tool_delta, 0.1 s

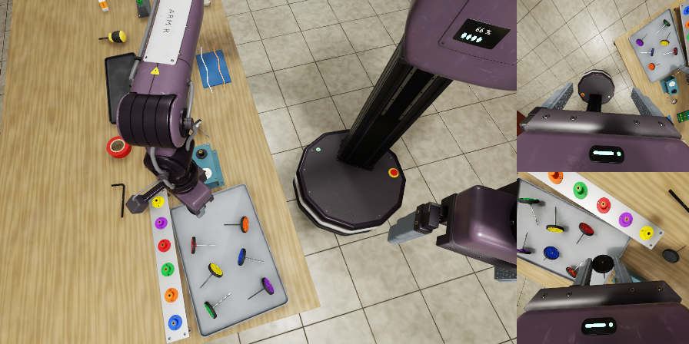R -152 598 166, -5 99 -14, -77 6 63, 39. L 216 328 36, 0 100 0, -94 0 34, 110. Camera 703, -1 92 38, 100 1 0

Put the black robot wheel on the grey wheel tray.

R500496529496486506490 L500500500
